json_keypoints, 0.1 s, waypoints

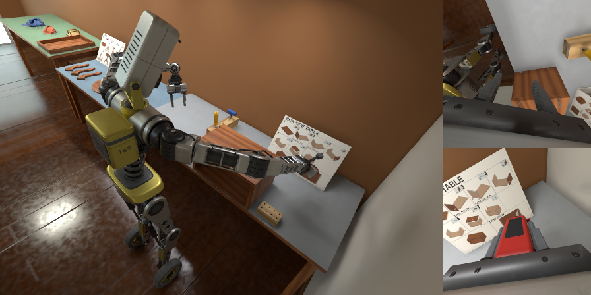R 642 -558 976, 80 -14 -59, -24 -97 -9, 42. L 418 233 1041, -14 -32 -94, 91 -42 0, 60. Base. Camera -301 -732 1780, 58 48 -66, 70 -71 9
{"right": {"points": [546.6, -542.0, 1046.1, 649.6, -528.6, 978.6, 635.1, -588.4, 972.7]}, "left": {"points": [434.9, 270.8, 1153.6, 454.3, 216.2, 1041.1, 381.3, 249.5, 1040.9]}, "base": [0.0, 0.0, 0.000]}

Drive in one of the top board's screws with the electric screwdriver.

{"right": {"points": [557.4, -524.3, 1076.2, 653.8, -510.5, 1001.4, 643.5, -560.9, 996.7]}, "left": {"points": [435.2, 270.3, 1153.0, 454.1, 216.2, 1040.2, 381.1, 249.6, 1040.5]}}
